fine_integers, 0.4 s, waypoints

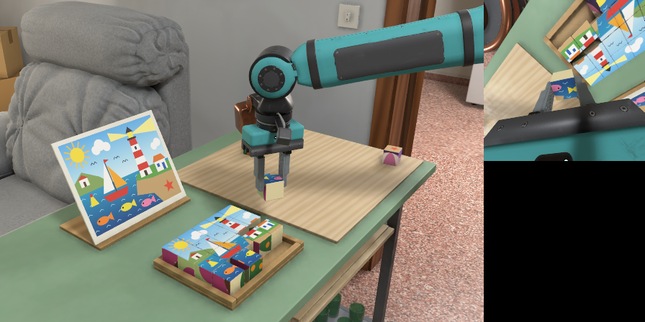R 619 271 119, 0 -1 -100, 49 87 -1, 39. Camera 114 1014 577, 56 -72 -42, -79 -62 1
61880,27137,11856,7910,30352,-119,3894

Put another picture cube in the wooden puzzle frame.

54424,36717,10315,-120,31469,-2,3301
